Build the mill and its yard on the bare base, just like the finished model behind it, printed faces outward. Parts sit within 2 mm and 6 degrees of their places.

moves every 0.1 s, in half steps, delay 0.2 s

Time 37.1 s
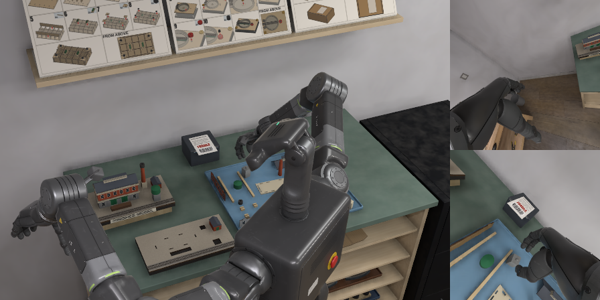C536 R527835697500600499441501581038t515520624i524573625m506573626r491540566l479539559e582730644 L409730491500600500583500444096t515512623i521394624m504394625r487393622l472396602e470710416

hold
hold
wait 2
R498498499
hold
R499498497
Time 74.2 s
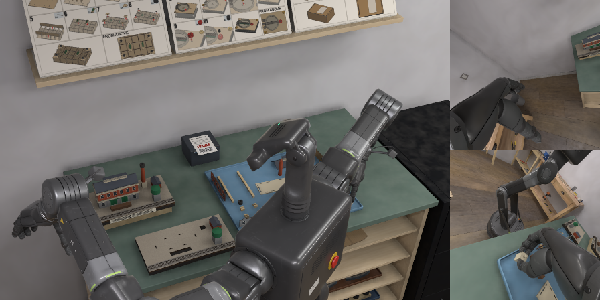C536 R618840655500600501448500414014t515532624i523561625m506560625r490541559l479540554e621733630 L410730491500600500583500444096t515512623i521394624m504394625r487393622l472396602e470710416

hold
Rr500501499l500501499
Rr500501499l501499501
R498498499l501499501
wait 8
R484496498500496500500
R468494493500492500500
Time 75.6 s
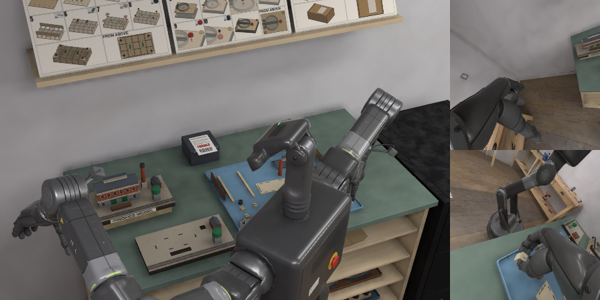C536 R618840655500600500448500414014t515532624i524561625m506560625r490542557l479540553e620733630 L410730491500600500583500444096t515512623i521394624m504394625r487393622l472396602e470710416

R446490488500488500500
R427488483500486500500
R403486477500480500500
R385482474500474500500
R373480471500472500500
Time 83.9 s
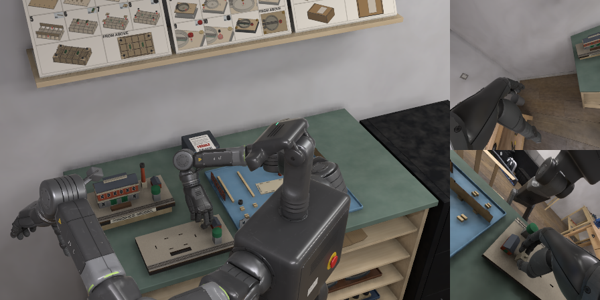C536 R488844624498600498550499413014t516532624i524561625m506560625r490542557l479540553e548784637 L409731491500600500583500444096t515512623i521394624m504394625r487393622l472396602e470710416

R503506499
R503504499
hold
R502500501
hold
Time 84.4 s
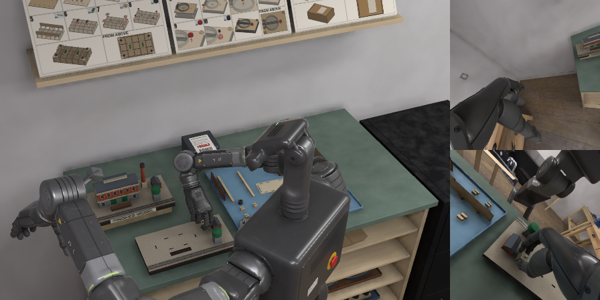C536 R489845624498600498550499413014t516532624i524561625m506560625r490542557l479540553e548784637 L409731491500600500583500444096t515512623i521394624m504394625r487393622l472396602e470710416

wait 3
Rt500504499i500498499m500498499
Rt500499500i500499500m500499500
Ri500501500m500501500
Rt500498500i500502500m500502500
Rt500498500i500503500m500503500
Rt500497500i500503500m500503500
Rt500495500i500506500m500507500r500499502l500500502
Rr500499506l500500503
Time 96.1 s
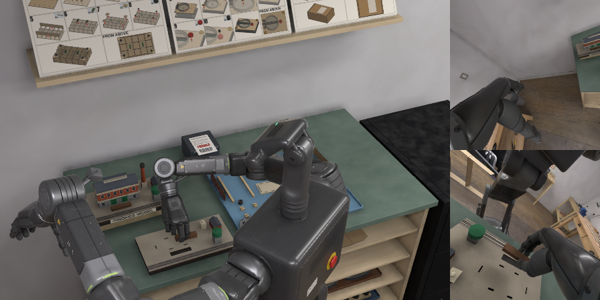C536 R470837596502600495539495408012t516533625i523560626m506559626r490541558l480538554e532787628 L409731491500600500583500444096t515512623i521394624m504394625r487393622l472396602e470710416

R495532496
R501522498
R502510501
R502502501500500500500
hold
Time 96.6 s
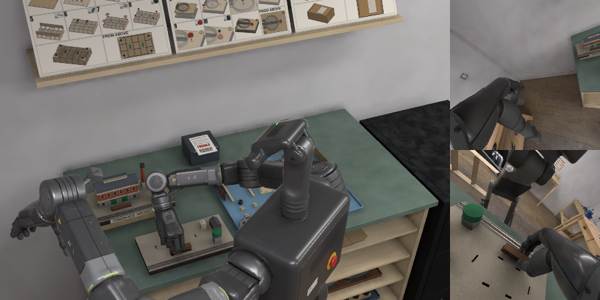C536 R468845595501600496542496409012t516533625i523560626m506559626r490541558l480538554e529789624 L409731491500600500583500444096t515512623i521394624m504394625r487393622l472396602e470710416

hold
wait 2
R504498502
R506498502
R508498501
hold
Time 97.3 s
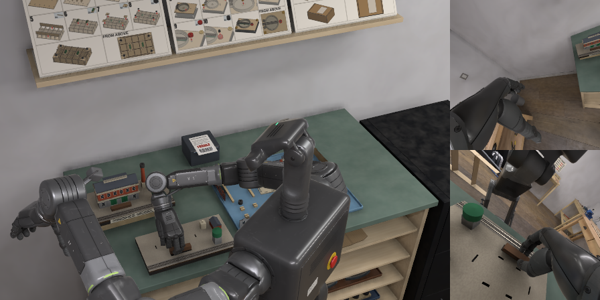C536 R468845595501600496542496409012t516533625i523560626m506559626r490541558l480538554e529789624 L409731491500600500583500444096t515512623i521394624m504394625r487393622l472396602e470710416

hold
R502498501
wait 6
R501502498497498497500
R497504497497496492500
R497504497
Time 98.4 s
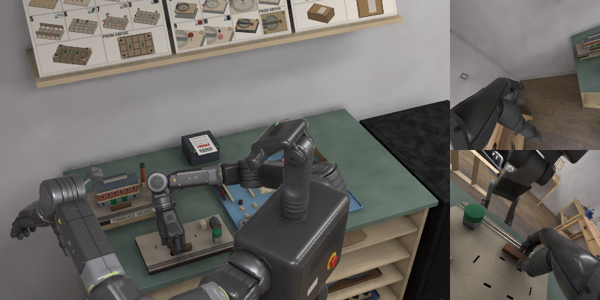C536 R468845595501600496542496409012t516533625i523560626m506559626r490541558l480538554e529789624 L409731491500600500583500444096t515512623i521394624m504394625r487393622l472396602e470710416

R501502498
R503504499
hold
R502502501
R502504501
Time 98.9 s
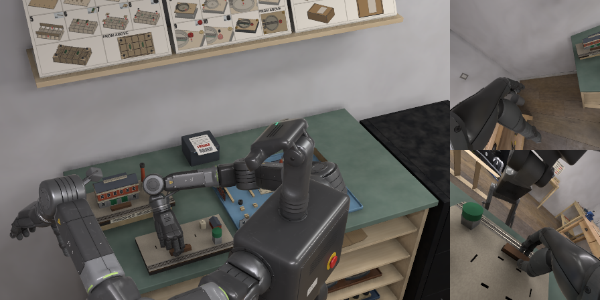C536 R468846594505600494543493410012t516533625i524560626m506559626r490541558l480538554e526789622 L409731491500600500583500444096t515512623i521394624m504394625r487393622l472396602e470710416

R502506501
R502508501
hold
R502498501
hold
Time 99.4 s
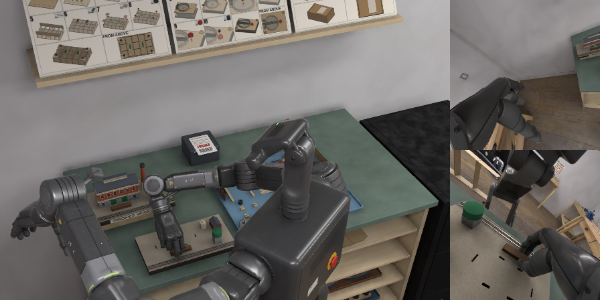C536 R468847594505600495543493410011t516533624i524560626m506559626r490541558l480538554e526790622 L409731491500600500583500444096t515512623i521394624m504394625r487393622l472396602e470710416

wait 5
R503502499
hold
hold
R503502499
R501502498
R499502497
hold
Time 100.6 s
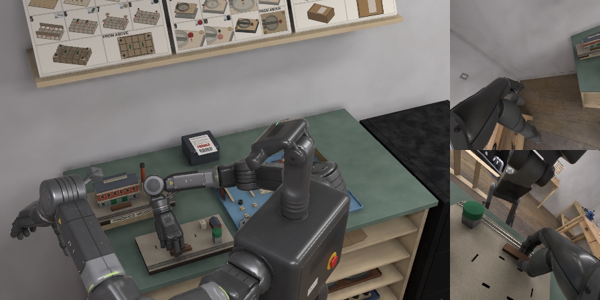C536 R468847594505600495543493410012t516533624i524560626m506559626r490541558l480538554e526790622 L409731491500600500583500444096t515512623i521394624m504394625r487393622l472396602e470710416

hold
hold
R503502499
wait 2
R502496501
R503492499
R503488499
R502486501
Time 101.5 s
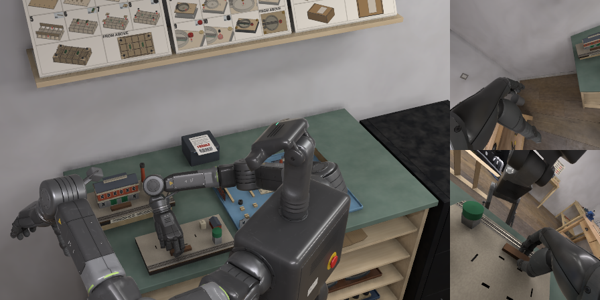C536 R468846594505600495543493410012t516533624i524560626m506559626r490541558l480538554e526789622 L409731491500600500583500444096t515512623i521394624m504394625r487393622l472396602e470710416

R504488506
R506494511
hold
R505500504498500499500
hold
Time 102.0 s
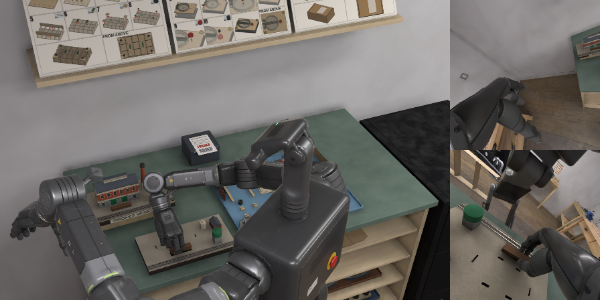C536 R468844595505600495543493410012t516533624i524560626m506559626r490541558l480538554e527789623 L409731491500600500583500444096t515512623i521394624m504394625r487393622l472396602e470710416

hold
hold
hold
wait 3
R500500500499502497500
R499502497495506491500
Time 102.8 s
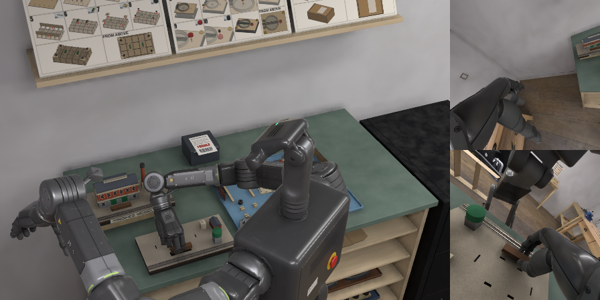C536 R468845596505600494543492410012t516533624i524560626m506559626r490541558l480538554e527789623 L409731491500600500583500444096t515512623i521394624m504394625r487393622l472396602e470710416

R497504497493506491500
R499504497
R501502498
R503502499
R503502499
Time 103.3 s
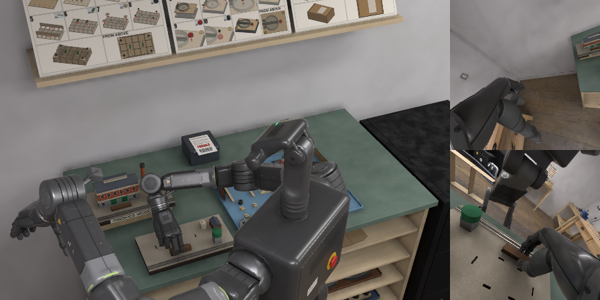C536 R467846595510599490540487409012t516533624i524560626m506559626r490541558l480538554e524789620 L409731491500600500583500444096t515512623i521394624m504394625r487393622l472396602e470710416

R503502497
R503502499
hold
R502504501
R503506499
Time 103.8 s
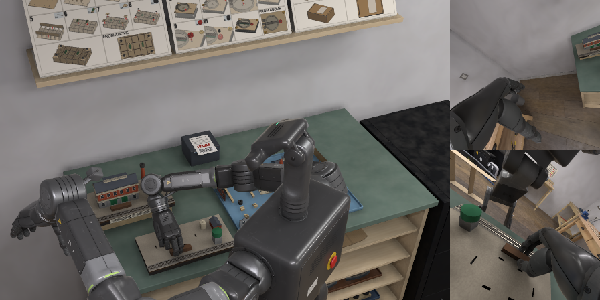C536 R468846595510599490540487409012t516533624i523560626m506559626r490541558l480538554e524789620 L409731491500600500583500444096t515512623i521394624m504394625r487393622l472396602e470710416

R503506499
R502498501l499500500
hold
Rt500506499
Rm500496499l501500500
hold
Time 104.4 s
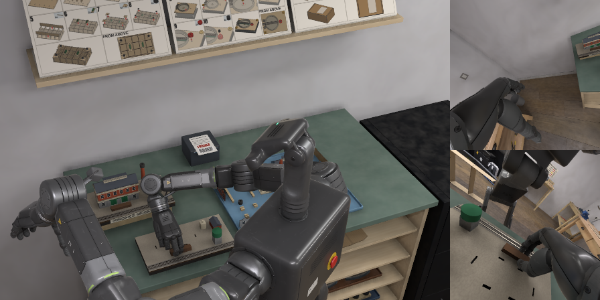C536 R467846595510599490540487409012t516533624i524560626m506559626r490541558l478538554e524789620 L409731491500600500583500444096t515512623i521394624m504394625r487393622l472396602e470710416

Rt500507498
R503498499
R503494499
R503490499
R502488501
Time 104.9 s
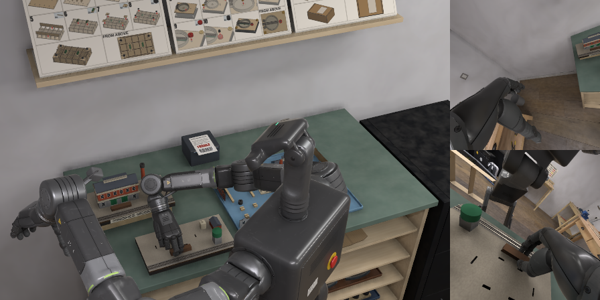C536 R468846594510599490540487409012t516532625i523559626m507559626r490541558l479538554e524789620 L409731491500600500583500444096t515512623i521394624m504394625r487393622l472396602e470710416

R503488503
R506490507
R507494509
R506498507
R503502503
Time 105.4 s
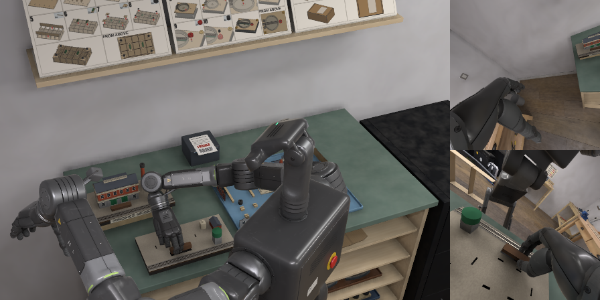C536 R468844595510599490540487409012t516532625i523559626m507559626r490541558l479538554e525789621 L409731491500600500583500444096t515512623i521394624m504394625r487393622l472396602e470710416

hold
hold
hold
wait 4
R503498499502500501500
R504500495504502506500
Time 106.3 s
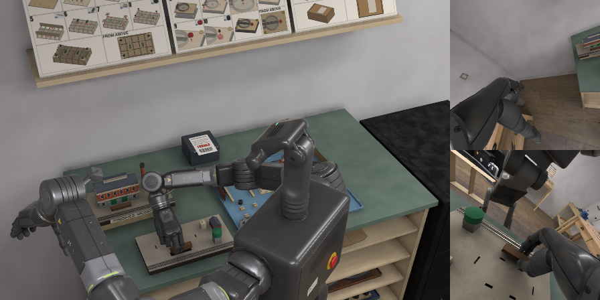C536 R468845596510599490540487409012t516532625i523559626m507559626r490541558l479538554e525789621 L409731491500600500583500444096t515512623i521394624m504394625r487393622l472396602e470710416

R503504493508502512500
R504506495506502511500
R503504497
R503502499
R501502498
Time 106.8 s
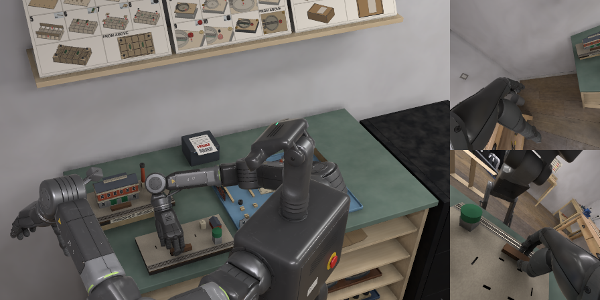C536 R468846595503600494540493408012t515532625i523559625m507559626r490541558l479538554e528790623 L409731491500600500583500444096t515512623i521394624m504394625r487393622l472396602e470710416

R501502498
R502502501
R504504502
R504504500
R503504499
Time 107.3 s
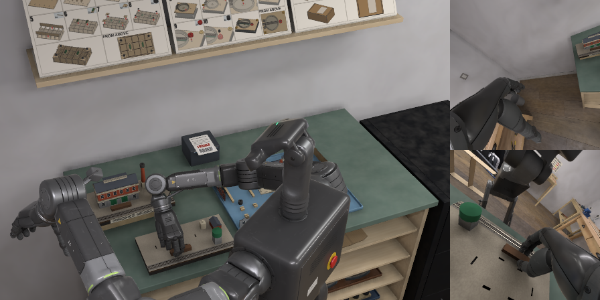C536 R468847594503600494540493408012t515532625i523559625m507559626r490541558l479538554e528790623 L409731491500600500583500444096t515512623i521394624m504394625r487393622l472396602e470710416

R502506501
R502498501
hold
hold
hold
hold
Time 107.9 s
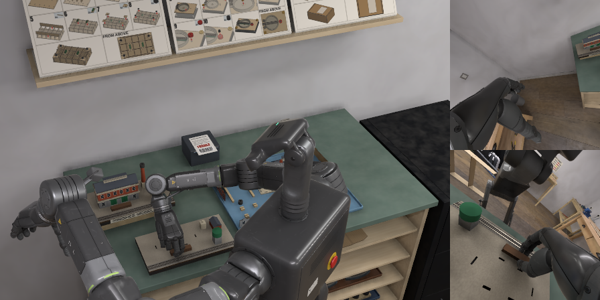C536 R468847594503600494540494408012t515532625i523559625m507559626r490541558l479538554e528790623 L409731491500600500583500444096t515512623i521394624m504394625r487393622l472396602e470710416

hold
Rt500505499i500497499m500497499
Rt500502500i500499500m500499500
Rt500499500i500501500m500501500
Rt500499500i500502500
Rt500498500i500502500m500502500
Rt500497500i500503500m500503500
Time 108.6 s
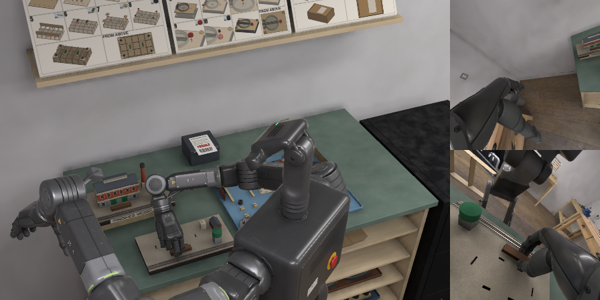C536 R468846594503600494540493408015t515531625i524560626m507560627r490541558l479538554e528790623 L409731491500600500583500444096t515512623i521394624m504394625r487393622l472396602e470710416

Rt500494500i500506500m500507500r500500501l500500501
Rt500493500m500507499r500498503l500500502
Rm500504499r500499506l500501504
Rt500496499
Rl501501503
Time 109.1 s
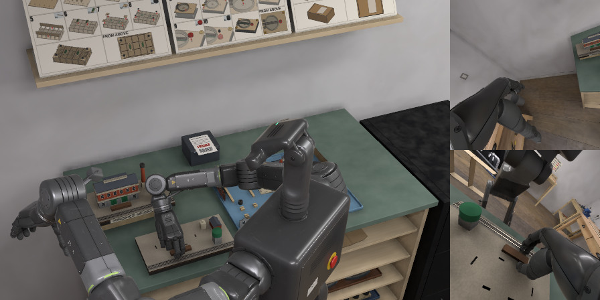C536 R468846594503600494540493408027t515525625i524566626m507567626r490539561l479538556e528790623 L409731491500600500583500444096t515512623i521394624m504394625r487393622l472396602e470710416

R502490501r500500502
R502480501t500502501r500500502l500500501
R502462501t500504501l500500501
R504454502r500501501
R504464500
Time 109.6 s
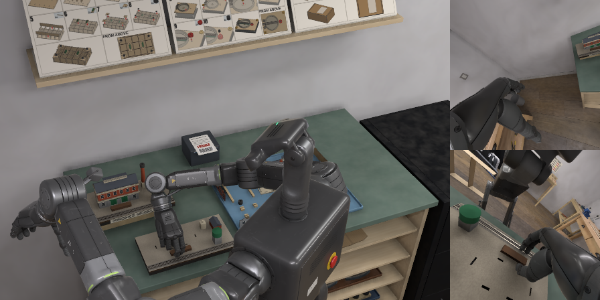C536 R468843594503600494540493408028t515524625i524567626m507567626r490540565l479539559e528789624 L409731491500600500583500444096t515512623i521394624m504394625r487393622l472396602e470710416

R504484500
hold
hold
hold
Re500510494
Re500524485
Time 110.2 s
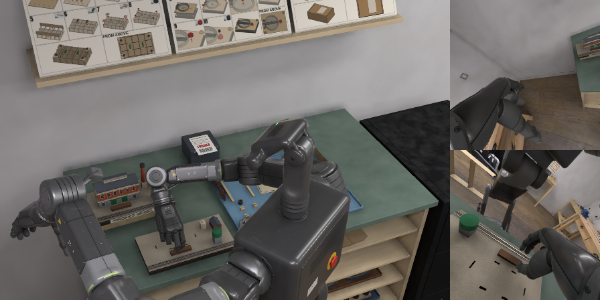C536 R468839594503600494539493408025t515527625i524567626m507567626r490540566l479539560e528787625 L409731491500600500583500444096t515512623i521394624m504394625r487393622l472396602e470710416

Re501536477
Re501540472
Re498540469
Re496536468
R502498501e495534465
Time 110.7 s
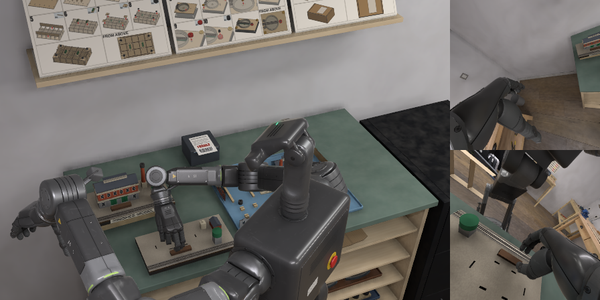C536 R468839594503600494539493408025t515527625i524567626m507567626r490540566l479539560e529795620 L409731491500600500583500444096t515512623i521394624m504394625r487393622l472396602e470710416

R504498502502502501500t500504500i500497500m500496500e498532469
R513496510502512501500t500505499m499497499e518522494
R526490520500524500500t501516495i499492498m499492497r500500498l500501498e543510527
R546484536500542500500t500502500i500498500m500498500r500500501l500501500e579498559
R561480547499558502500t501510497i499494498m500494498r500500499l500500499e612490579
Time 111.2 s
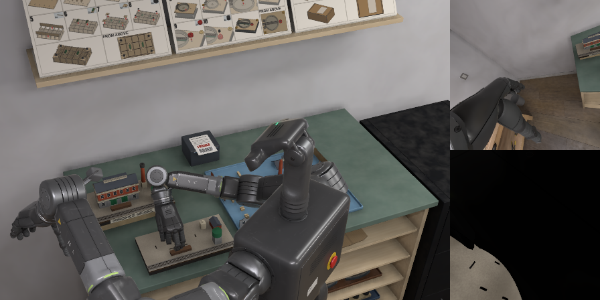C536 R469838595503600495534494406019t515531624i524564626m506564625r490540566l479539560e532802617 L409731490500600500583500444096t515512623i521394624m504394625r487393622l472396602e470710416

R576476557499572502500t499494502i501501501m500501501r500500501l500500501e641486578
R581474560497578501500t500502499i500498499m500498499
R584472563497582501500t500509497i499495498m500495498r500500498l501500498
R582476562498580499500t499497501i500501500m500501501r500500501l501500501
R582482562498580499500
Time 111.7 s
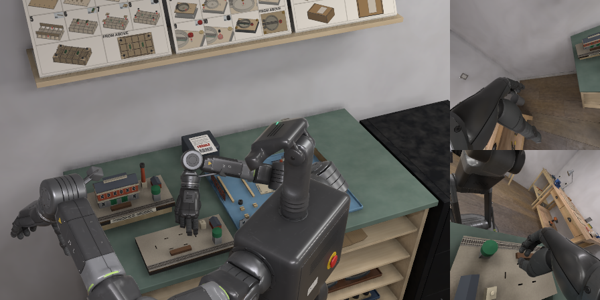C536 R485833609499600494478494403009t516536623i523560624m506560624r490540565l478539559e567799633 L409730491500600500583500444096t515512623i521394624m504394625r487393622l472396602e470710416

R581492562498580499500i501504502
R583500565500582500500
R581502562500580500500
R567502552500568500500
R552502541500554500500
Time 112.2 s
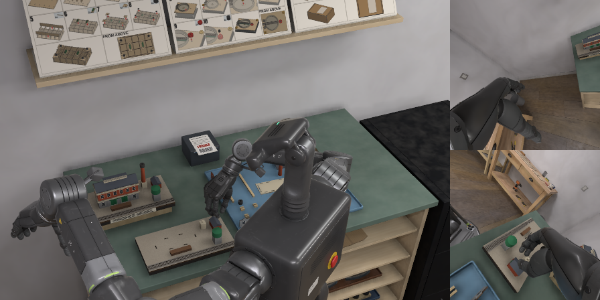C536 R506830625495600496420493441013t514533624i524561625m506561625r490540566l479539560e606785634 L410730491500600500583500444096t515512623i521394624m504394625r487393622l472396602e470710416

R545502538500548500500e544350514
R535502530500540500500e512334522
R526500522500528500500e486362518
R517500516502520501500e486410507
R515500515502518501500
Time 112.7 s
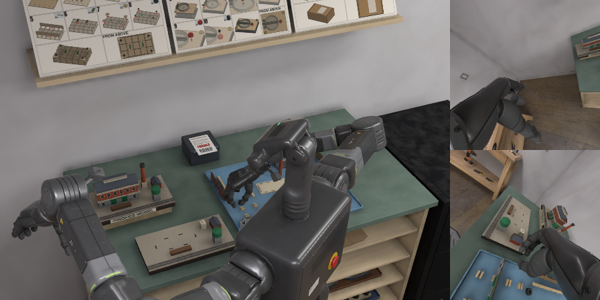C536 R519831634494600498402493482013t514533624i524561625m506561625r490540566l479539560e615750637 L410730491500600500583500444096t515512623i521394624m504394625r487393622l472396602e470710416

R517500516500518500500
R520500515500518500500e478438502
R522498514498516499500e432394507
R517500511500516500500e376366511
R511502515502518501500e380396507
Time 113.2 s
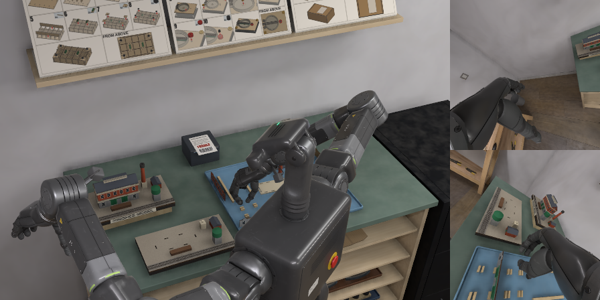C536 R524831638493600499400493498013t514533624i524561625m506561625r490540566l479539560e608732637 L410730491500600500583500444096t515512623i521394624m504394625r487393622l472396602e470710416

R513502516500522500500e420442499
R539500536500544500500e463462491
R566500554500568500500e495472487
R583504565502582501500e521486487
R583504565502582501500e534498490
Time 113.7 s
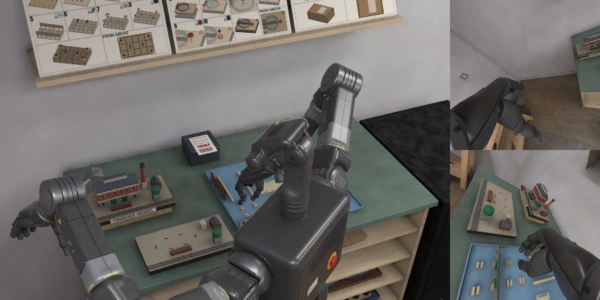C536 R530831644493600501403493524013t514533624i524561625m506561625r490540566l479539560e591715637 L409731491500600500583500444096t515512623i521394624m504394625r487393622l472396602e470710416

R582504564501582498500e538504492
R575506559501578498500e526506496
R568514554501572498500e519516501
R555522545500558500500
R530526526500536500500
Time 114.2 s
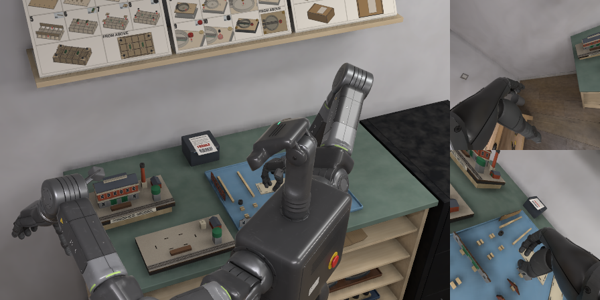C536 R551833660495600506442492581013t514533624i524561625m506561625r490540566l479539560e598716635 L410730491500600500583500444096t515512623i521394624m504394625r487393622l472396602e470710416

R512528512500516500500
hold
hold
R496498500
hold
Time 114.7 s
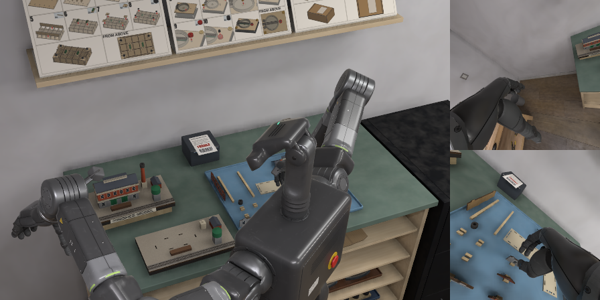C536 R557838665497600507462493592013t514533624i524561625m506561625r490540566l479539560e600721637 L410730491500600500583500444096t515512623i521394624m504394625r487393622l472396602e470710416

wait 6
R498500499
R496500498
hold
hold
hold
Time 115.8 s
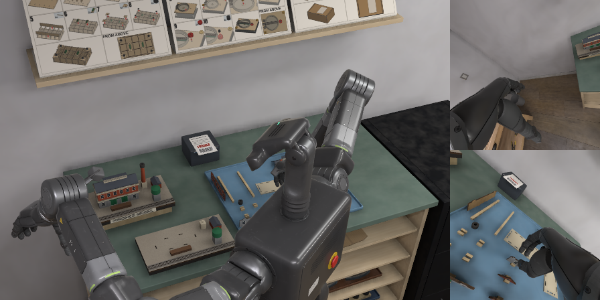C536 R557838665497600507462492592013t514533624i524561625m506561625r490540566l479539560e600721637 L410730491500600500583500444096t515512623i521394624m504394625r487393622l472396602e470710416

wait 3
R497514501
R497528501
R500534500499500497500
R499528502e505530509
R499522502e504524506
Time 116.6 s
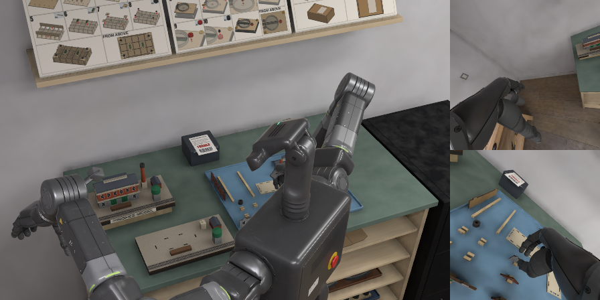C536 R556843665497600506462493592013t514533624i524561625m506561625r490540566l479539560e601727639 L410730491500600500583500444096t515512623i521394624m504394625r487393622l472396602e470710416

R498516499e505520504
Re504510502
R500502500
R500500500
hold
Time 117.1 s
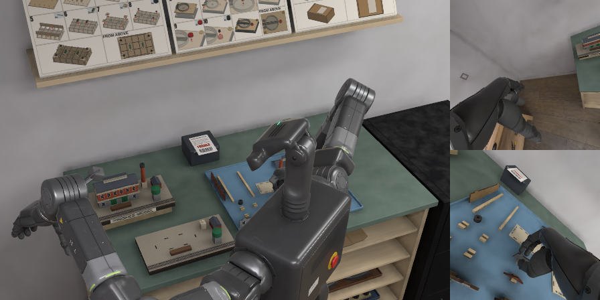C536 R556847665498600506461493592013t514533624i524561625m506561625r490540566l479539560e602731640 L410730491500600500583500444096t515512623i521394624m504394625r487393622l472396602e470710416

hold
Rt501505500i500495500m500495500
hold
Ri500495500m500495500
Rt500504500i500495500m500495500
Rt500503500i500495500m500495500
